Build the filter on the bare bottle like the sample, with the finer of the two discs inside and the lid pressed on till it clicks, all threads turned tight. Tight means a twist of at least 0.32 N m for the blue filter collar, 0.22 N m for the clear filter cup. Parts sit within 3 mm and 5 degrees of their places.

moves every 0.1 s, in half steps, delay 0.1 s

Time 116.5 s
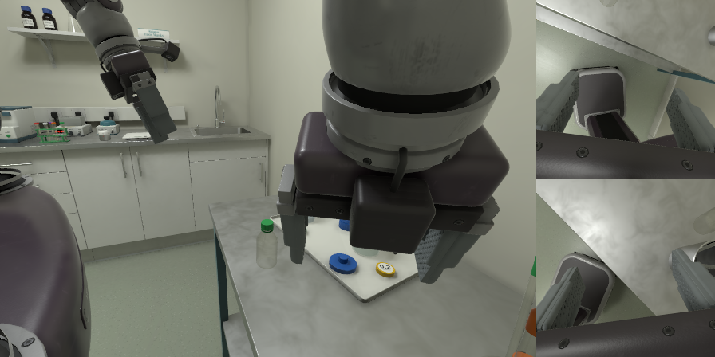C519 R520534295513590541597497475094e469429262 L453520360540591491548471417094e390427324

hold
R494500509503498501500
R484502523507496500500
R475500535513492498500
R469496544519488500500
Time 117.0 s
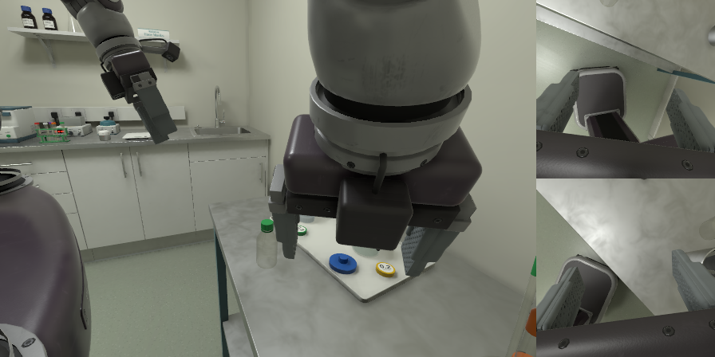C519 R517535300512588547598498478094e469430262 L453520360540591491548471417094e391427324

R467492545522488500500 L497498499
R471488543521488498500
R477486534516490499500
R483486525510494501500
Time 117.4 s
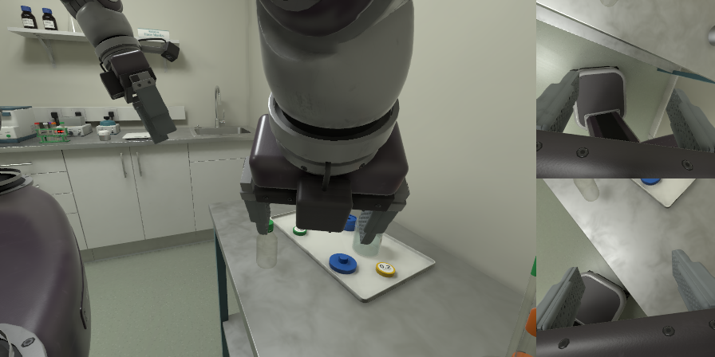C519 R511533309508580559599500486094e467431263 L453520360540591491548471417094e390427324

R490490514504498499500
R494496506
hold
hold
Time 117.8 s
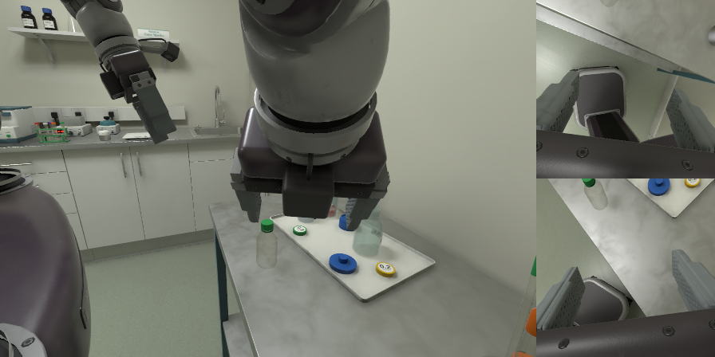C519 R509532311508579561599500487094e466431262 L453520360540591491548471417094e390427324

hold
B502503498
B506509493
B511518487
R500500507500500500500 B516527480
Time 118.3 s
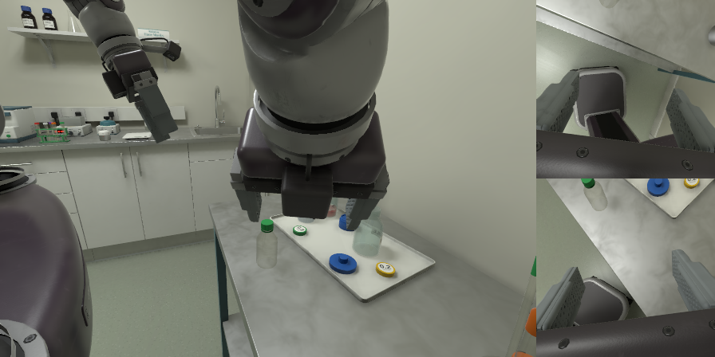C519 R509532312509579561599500485094e464431266 L454520362540591491546472416094e390427330

B522535474
B527541469
R501500504 B530547465
B533551462
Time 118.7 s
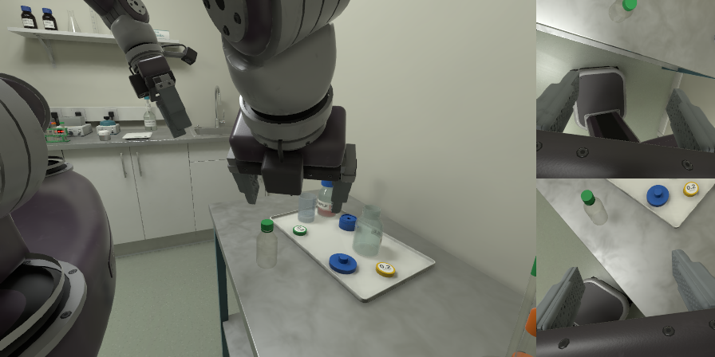C519 R508532325515579560597500476094e459431282 L457520380539591487538471412094e391427353

B535553460
B535554459
B535555459
B534553461
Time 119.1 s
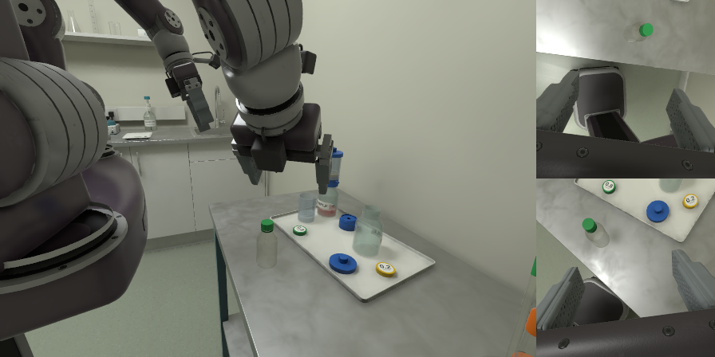C519 R508532342522579557593500464094e454431305 L465520403537591482527471408094e396427384

B533550462
B529545466
B525540470
B520532476
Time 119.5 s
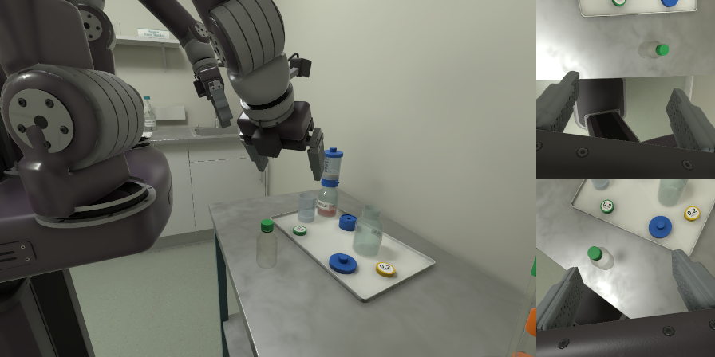C519 R510532357528579554589500454094e453431325 L474521422535591478517471406094e403427409

R498498494 B515524482
B510516488
B505508494
hold
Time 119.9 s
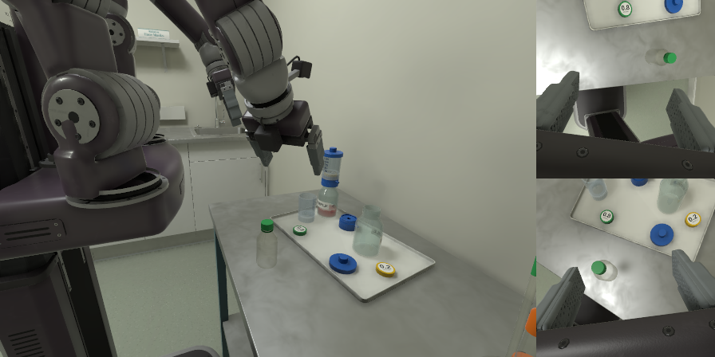C519 R511532362530579553587500451094e453431333 L477521429534591477513471405094e406427419

hold
hold
hold
hold
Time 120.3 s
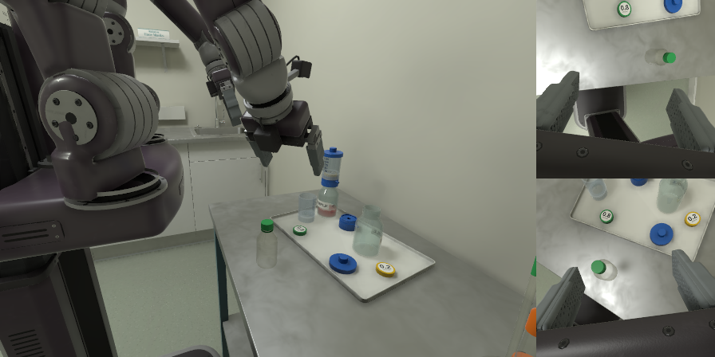C519 R511532361530579554587500451094e452431333 L477520427534591477513471405094e406427419

hold
hold
hold
R500496500 L500496500
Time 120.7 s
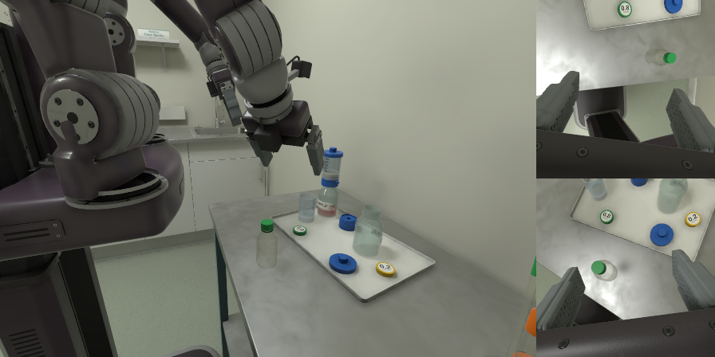C519 R511532361530579553587500451094e452431333 L477520428534591477513471405094e406427419

R500490500e500490500 L500490500e500490500
R498478501e502476499 L500478500e500476500
R500464500e500464500 L498464501e500464500
R500454500e496458501 L498454501e497460499
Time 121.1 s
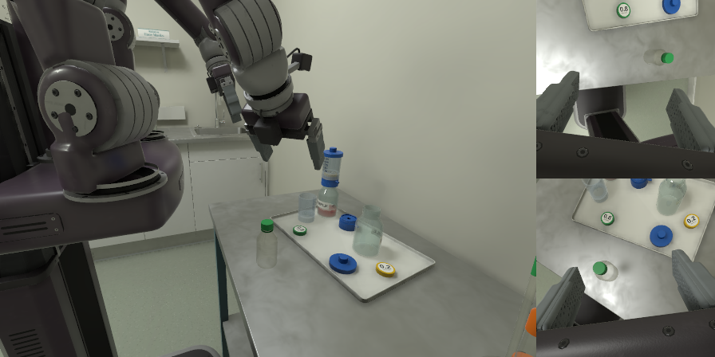C519 R511527361530579553587500451094e452426333 L477515428534591477513471405094e406423419

R499448498e491456501 L500450500e494460499
R498450501e493458500 L500450500e494460499
R498456501e498458501 L500456500e497458499
R500460500e503460501 L500460500e500460500
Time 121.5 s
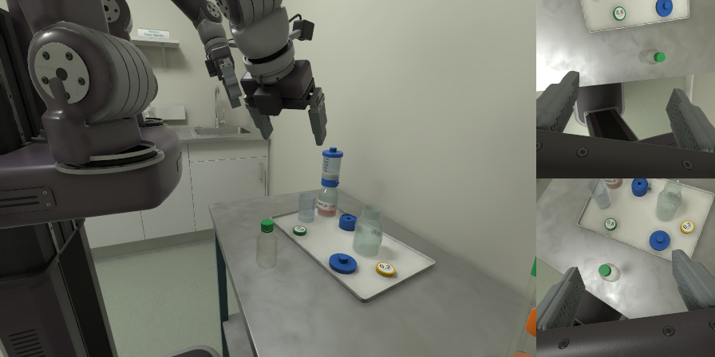C519 R511516361530579553587500451094e451417333 L477505428534591477513471405094e405414418

R502460499e502462499 L500460500e500460500
R500460500e500460500 L500460500e500460500
R500462500e502462499 L500462500e501460502
R500462500e503462501 L500462500e501460502
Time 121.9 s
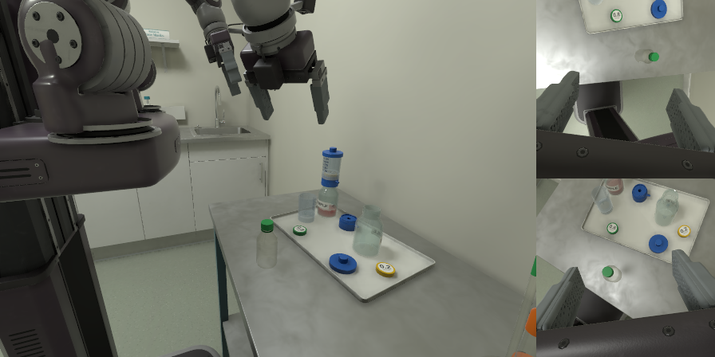C519 R511508361530579553587500451094e451410333 L477497428534591477513471405094e405407418

R498460501e502460499 L500460500e500460500
R498460501e500460500 L500460500e500460500
R500460500e502462499 L497460499e500460500
R500464500e504460499 L497464499e503458501
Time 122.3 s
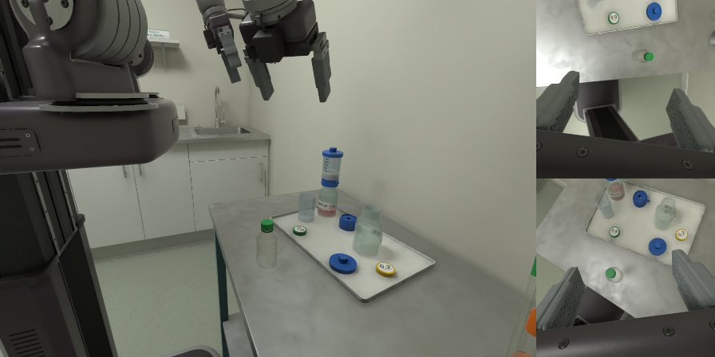C519 R511498361530579553587500451094e451399333 L477487428534591477513471405094e405396418

R500474500e512466500 L500474500e509460503
R500486500e509480499 L501486502e507478503
hold
hold
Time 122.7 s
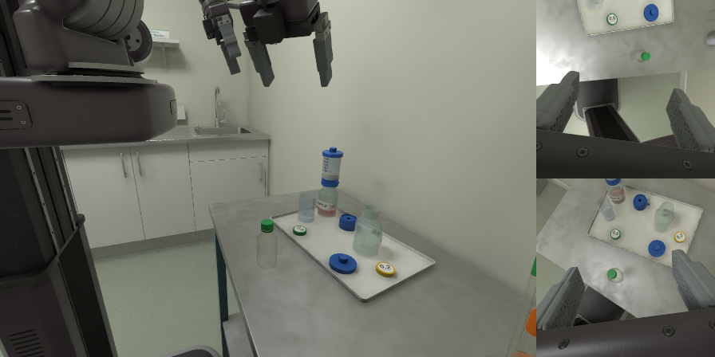C519 R511495361530579553587500451094e453394333 L477484428534591477513471405094e406391419

hold
hold
R509512513 L499498498
R522530526
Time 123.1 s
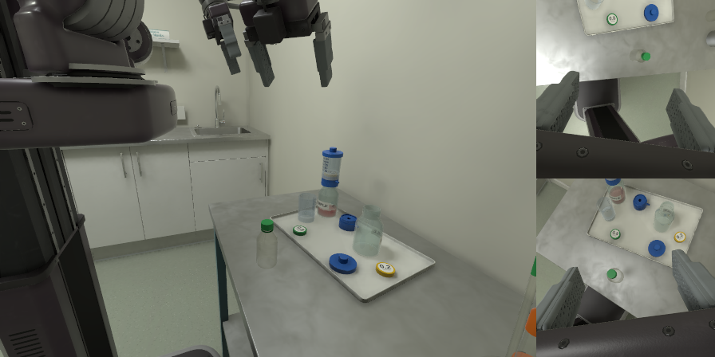C519 R512496362530579553587500451094e454395333 L477484428534591477513471405094e406391419

R535548539498500501500e573520509
R542560549e589528518
R545568554498500501500e584544529 Le499500498
R549572556497502499500e578556535 Le500498500
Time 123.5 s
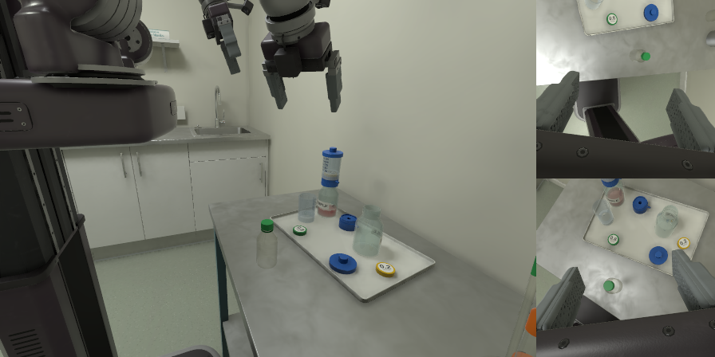C519 R521509372529580552587501451094e472402337 L477484428534591477513471405094e406391419

R547572558497502499500e570562540 Le501496502
R546572556497500499500e563566542 Le501496502
R546572556498500501500
R548572555497502502472
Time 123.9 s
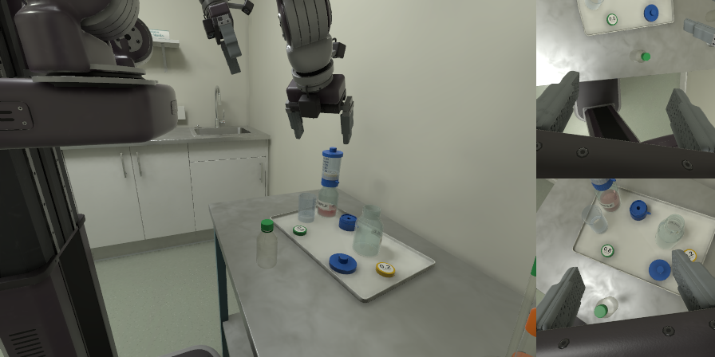C519 R531526385528582550587501451094e488416347 L477484428534591477513471405094e406390419

R548572555496502501500
R548572555497502499500
R547570558497502499500
R548570559496502501500
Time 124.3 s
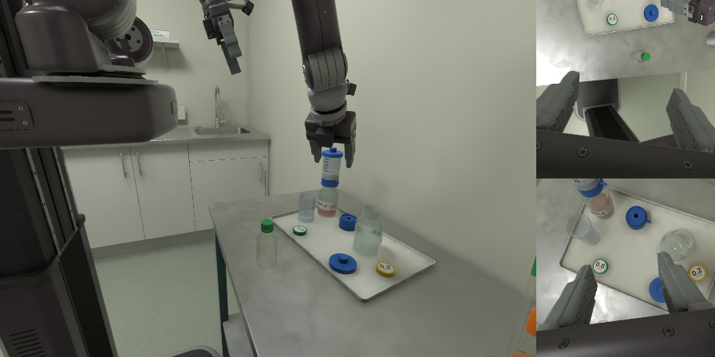C519 R542542397527584548587501450066e499432358 L477484428534591477513471405094e406390419

R547568558
R547568558497500499500
R548568559497502499500
R548568559497502499500
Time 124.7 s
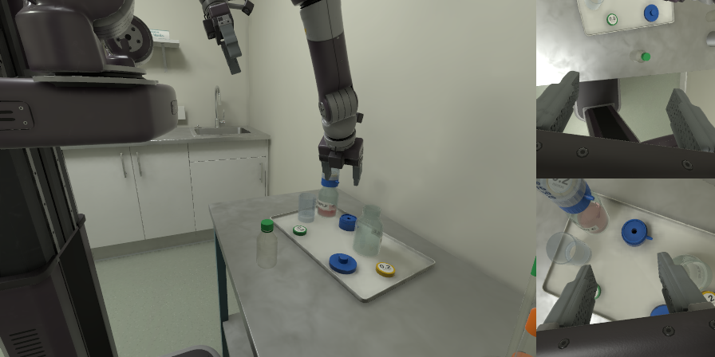C519 R553558411526585545586500450066e508449368 L477484428534591477513471405094e406390419

R548570559
R546570559498500501500
R539564549
R530556538499502498500
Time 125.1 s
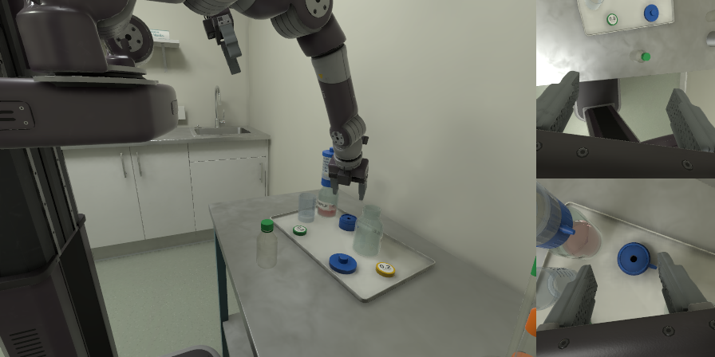C519 R562574423524587543586501450066e513468376 L477484428534591477513471405094e406390419

R520542523
R509528511
R503514505
hold
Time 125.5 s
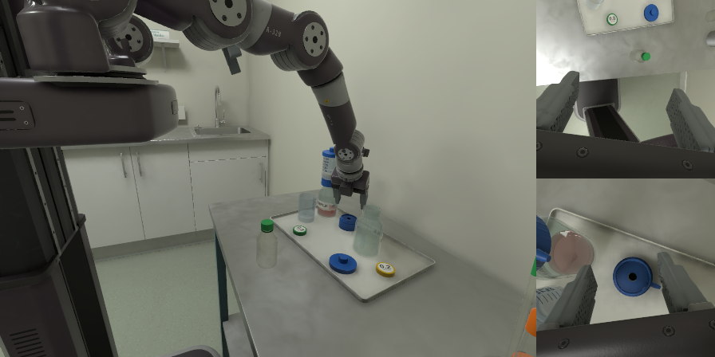C519 R565581426525587543586500449066e513479377 L477484428534591477513471405094e406390419

hold
hold
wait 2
R498496497
hold
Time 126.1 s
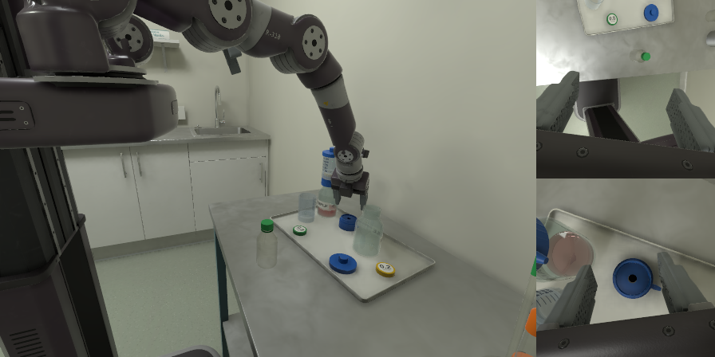C519 R565581426526587543586500449066e513479377 L477484428534591477513471405094e406390419

R496496498
hold
hold
R499498498
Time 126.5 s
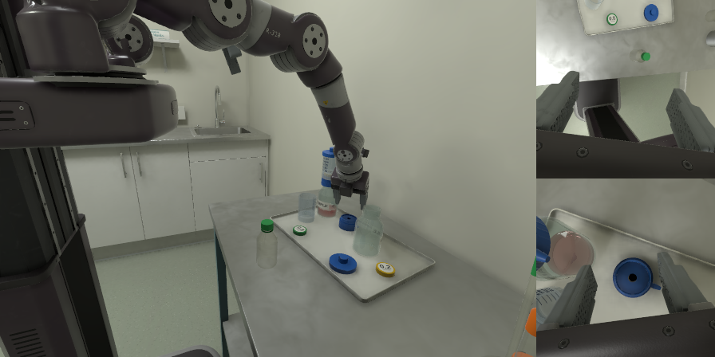C519 R565581426526587543586500449066e513478377 L477484428534591477513471405094e406390419

R499504496
R500516493
R500528493
R499534496
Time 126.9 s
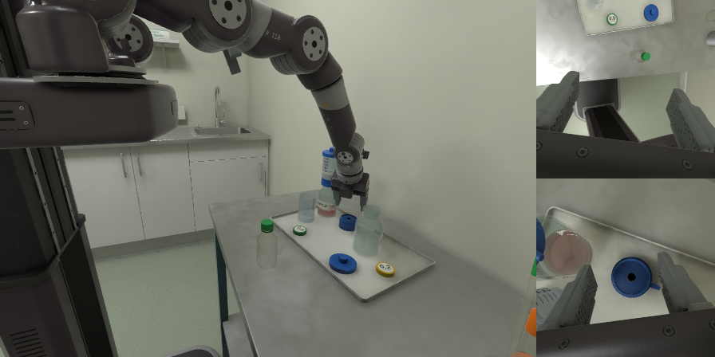C519 R565584425525587543586500449066e512482376 L477484428534591477513471405094e406390419

R499532498
R499522498
R499512498
R499508498
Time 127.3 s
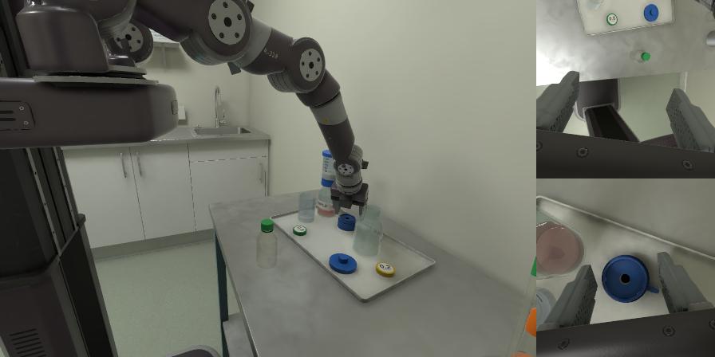C519 R565590425525587543586500449066e511489375 L477484428534591477513471405094e406390419

R500502500
hold
hold
R499498498500500500473
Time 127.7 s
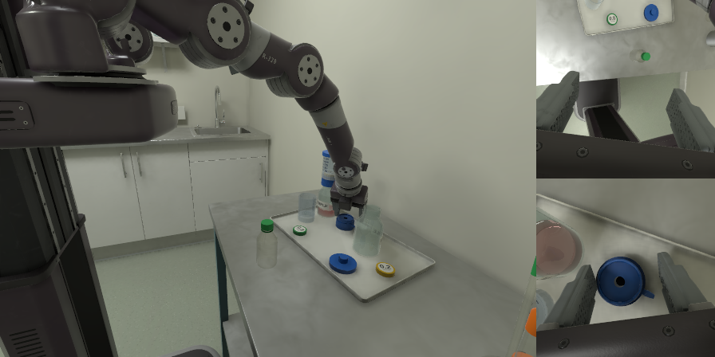C519 R565591425525587543586500449066e511490375 L477484428534591477513471405094e406390419

hold
hold
hold
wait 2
R496480498
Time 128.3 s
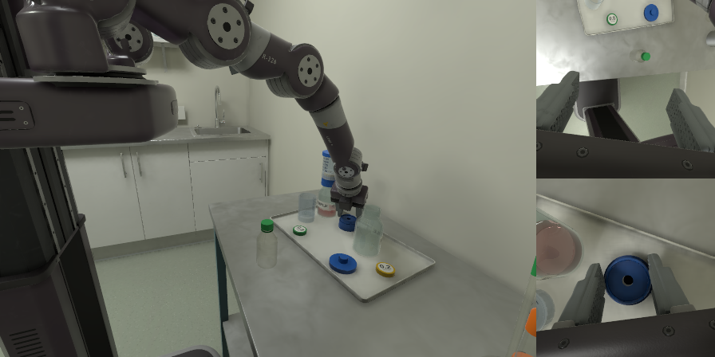C519 R566591425525587543586500449047e511490375 L477484428534591477513471405094e406390419

R494460494
R483440485
R470430472500498500500
R458430454
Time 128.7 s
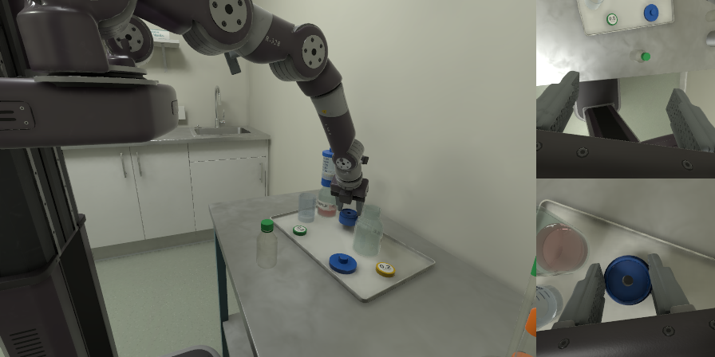C519 R564582423526586543586500449047e513474376 L477484428534591477513471405094e406390419

R452434441
R455438431
R462440427
R474442424499498503500
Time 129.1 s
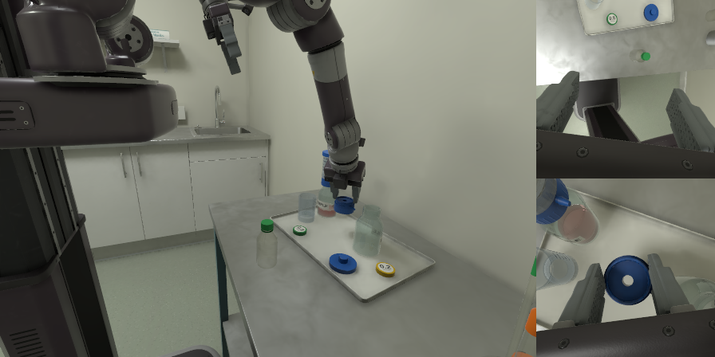C519 R555567410526586543586499449047e510455368 L477484428534591477513471405094e406390419

R486446421
R503454417
R516464418
R526478430
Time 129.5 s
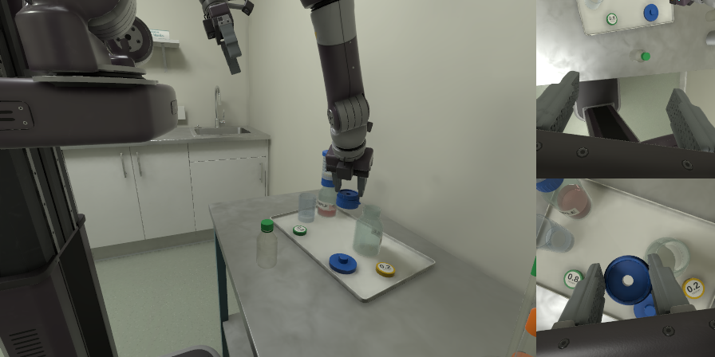C519 R554556393525586543587500450047e511444356 L477484428534591477513471405094e406390419

R531490441
R526496459
R517498475
R507498488
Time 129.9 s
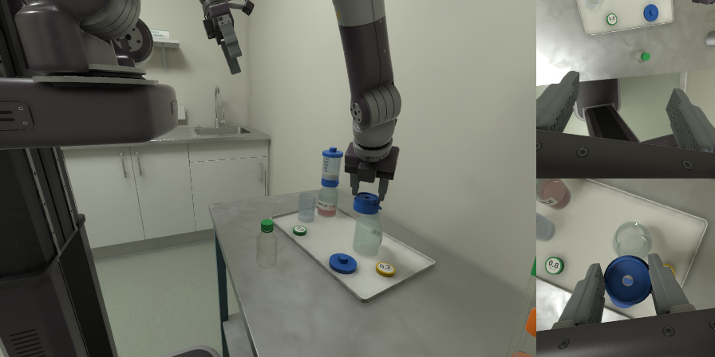C519 R560555382525587544587501450047e515443349 L478484428534591477513471405094e406390419

hold
hold
hold
hold
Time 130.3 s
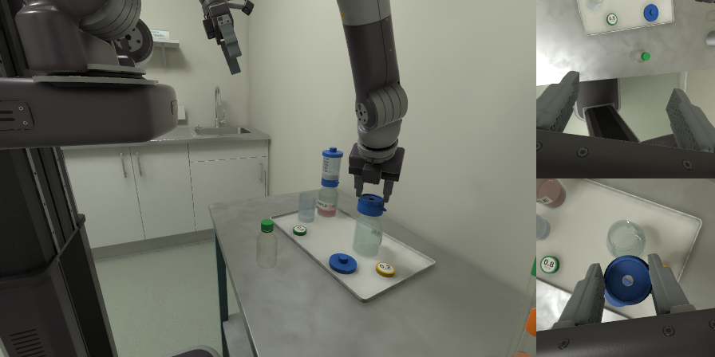C519 R561555381525587543587500450047e515444349 L477484428534591477513471405094e406390419

R498498501
hold
R498498501
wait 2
R507498514
R516496532
R525498548
